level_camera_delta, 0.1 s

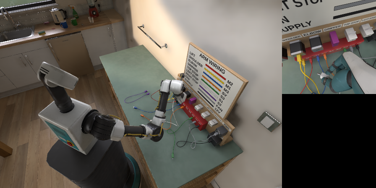R 202 840 758, -36 78 51, 83 52 -20, 0, tips 19 35 125, 16 57 126, 7 45 63, -10 43 55, -23 42 51. Base. Camera 1039, -5 72 69, 100 6 0

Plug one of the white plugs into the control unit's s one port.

R514531493489529493499t504532485i505469484r500500500l501500500 B500500500
